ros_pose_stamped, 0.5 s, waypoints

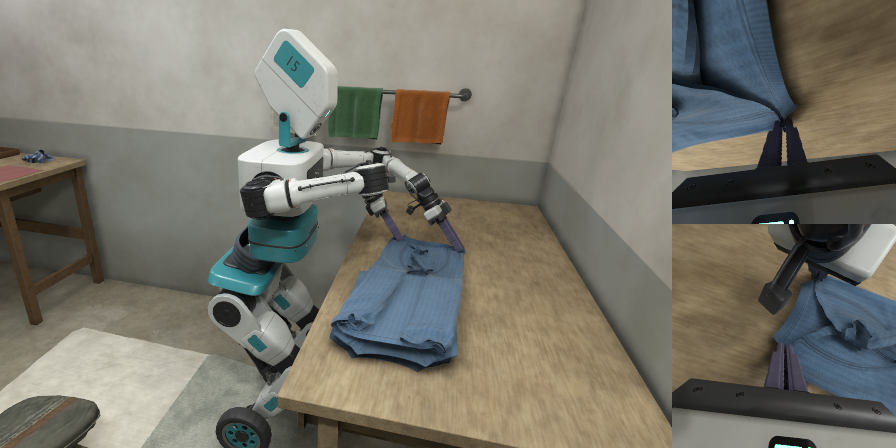R 421 137 821, 57 2 -82, 15 -99 7, 3. L 630 106 821, 61 -21 -76, 25 97 -7, 8. Base. Camera 465 -1271 1432, -18 91 -38, 98 21 3
right_pose: {position: {x: 0.4211, y: 0.1375, z: 0.8206}, orientation: {x: 0.951, y: 0.080, z: 0.297, w: 0.012}}
right_gripper: {position: 0.0028}
left_pose: {position: {x: 0.6298, y: 0.1056, z: 0.8208}, orientation: {x: 0.106, y: 0.932, z: -0.076, w: 0.338}}
left_gripper: {position: 0.0080}
base: {forward: 0.0000, left: 0.0000, turn_left: 0.000}

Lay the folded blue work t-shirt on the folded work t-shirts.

right_pose: {position: {x: 0.3999, y: 0.0655, z: 0.9916}, orientation: {x: 0.976, y: 0.040, z: 0.214, w: 0.000}}
right_gripper: {position: 0.0030}
left_pose: {position: {x: 0.6115, y: 0.0394, z: 0.9826}, orientation: {x: 0.105, y: 0.936, z: -0.112, w: 0.315}}
